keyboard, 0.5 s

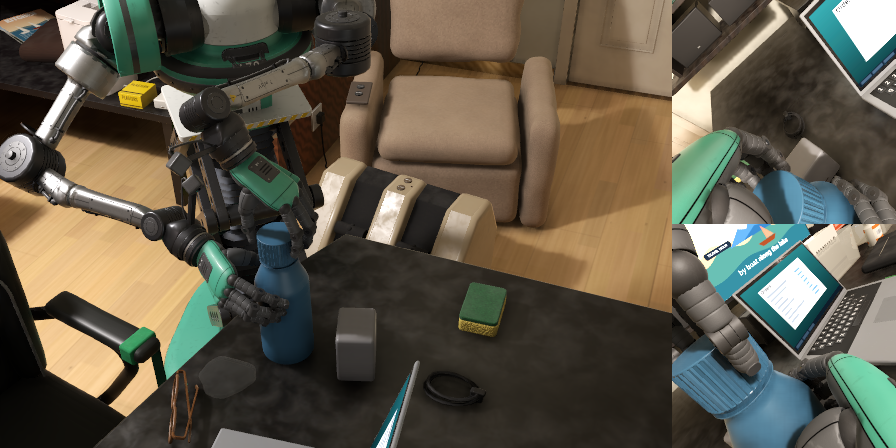R -114 843 995, 94 35 2, 2 0 -100, 78, tips 15 3 124, 21 96 126, 4 96 125, -13 95 122, -28 92 108. L -116 752 987, 0 100 1, -90 0 43, 59, tips 15 -10 124, 21 -84 126, 4 -83 126, -13 -83 122, -27 -83 109. Camera 979, -2 59 81, 100 3 0

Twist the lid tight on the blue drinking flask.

R> x15 L> x14 thumb 0 -10 -1 index 0 8 -1 middle 0 2 -1 ring 0 5 0 little 0 5 0
